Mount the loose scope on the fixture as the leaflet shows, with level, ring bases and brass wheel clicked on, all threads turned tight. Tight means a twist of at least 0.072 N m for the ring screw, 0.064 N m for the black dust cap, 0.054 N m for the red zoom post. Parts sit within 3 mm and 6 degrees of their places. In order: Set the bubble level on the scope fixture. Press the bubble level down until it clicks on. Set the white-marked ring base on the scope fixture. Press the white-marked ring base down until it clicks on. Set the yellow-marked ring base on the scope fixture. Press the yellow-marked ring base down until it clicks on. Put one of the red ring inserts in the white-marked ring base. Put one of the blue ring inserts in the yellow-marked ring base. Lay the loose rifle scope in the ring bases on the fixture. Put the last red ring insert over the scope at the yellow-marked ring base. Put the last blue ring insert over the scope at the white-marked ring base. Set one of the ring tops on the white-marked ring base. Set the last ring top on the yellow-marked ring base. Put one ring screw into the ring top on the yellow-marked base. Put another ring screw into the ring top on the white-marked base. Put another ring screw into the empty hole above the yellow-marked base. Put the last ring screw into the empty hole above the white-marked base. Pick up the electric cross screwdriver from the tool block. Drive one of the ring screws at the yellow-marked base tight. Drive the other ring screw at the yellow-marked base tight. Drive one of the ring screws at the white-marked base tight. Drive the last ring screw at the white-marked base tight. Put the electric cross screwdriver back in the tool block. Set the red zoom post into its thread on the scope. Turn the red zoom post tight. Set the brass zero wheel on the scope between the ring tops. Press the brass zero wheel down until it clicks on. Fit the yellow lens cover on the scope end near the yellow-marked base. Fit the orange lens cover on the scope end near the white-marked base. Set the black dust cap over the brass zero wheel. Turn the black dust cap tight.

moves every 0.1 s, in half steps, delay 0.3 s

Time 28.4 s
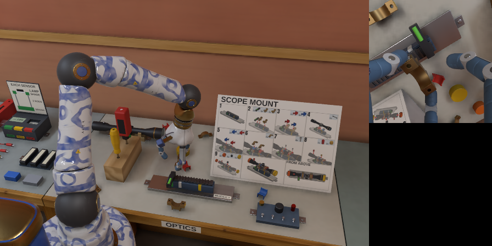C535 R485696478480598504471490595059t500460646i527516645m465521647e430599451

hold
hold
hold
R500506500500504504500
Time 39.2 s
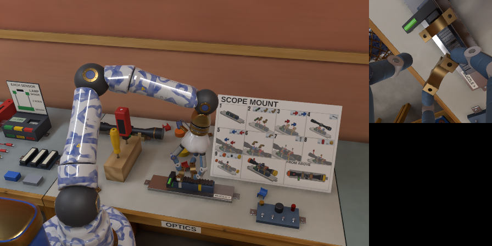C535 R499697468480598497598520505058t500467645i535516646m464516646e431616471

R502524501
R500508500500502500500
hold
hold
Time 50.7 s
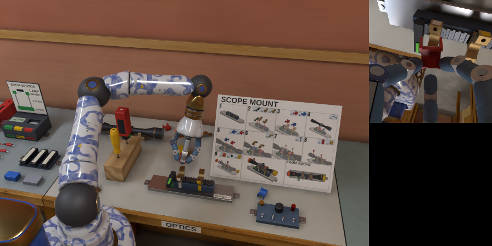C535 R492695474473592470580504440020t500480647i518511647m489507644e427633483

hold
hold
hold
R500506504505496499500
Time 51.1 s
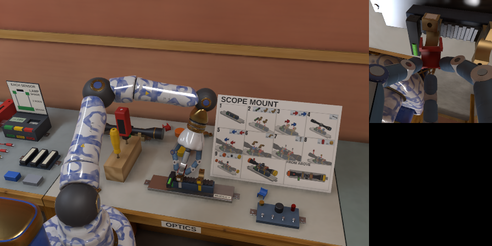C535 R491702470468591472575506434020t500480647i518511647m489507644e430633483

R499512506509494496500
R498512503508496498500
R499508502
R497504501
R492502502499500497500
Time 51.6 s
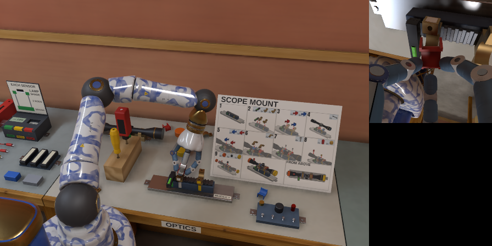C535 R491703470469591474576507435020t500480647i518511647m489507644e429633483

R489502503496500484500i495494497
R489502503492500471500
R489504503492502467500e421522506
R492506502493504470500
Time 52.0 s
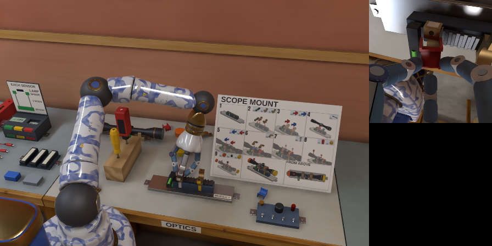C535 R490704471470592476576508436020t500480647i518511647m489507644e428633483

R495510501495506481500
R497512501498506492500
R500514500
R500512500
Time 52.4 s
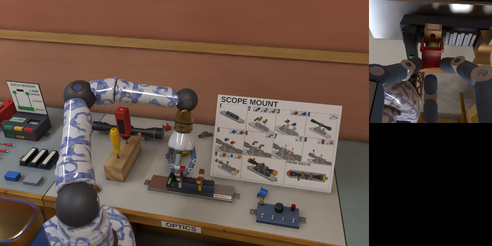C535 R488705471490595471575488435019t500480647i517512647m489507644e414636484

R500508500
R500506500
hold
hold
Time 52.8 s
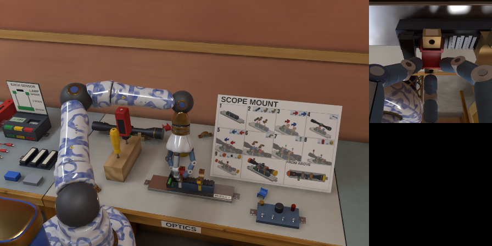C535 R488708471493595470573484433019t500480647i517512647m489507644e412638484

hold
R502502501492498505500
R502502501486496508500
hold
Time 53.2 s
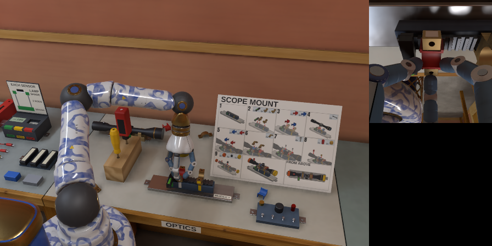C535 R488708471493595470573484433020t500480647i517512647m489507644e412638485

hold
hold
Rt500503499i498496499
Rt500501500i499500500
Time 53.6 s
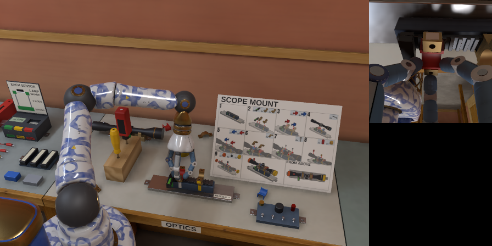C535 R488709471491593464574483435020t500480647i517512647m488507644e414640486

Rt500499500i501501500m499501500
Rt500498500i502501500m498501500
Rt500497499m497502500
Rt500497500i503501500m497502501
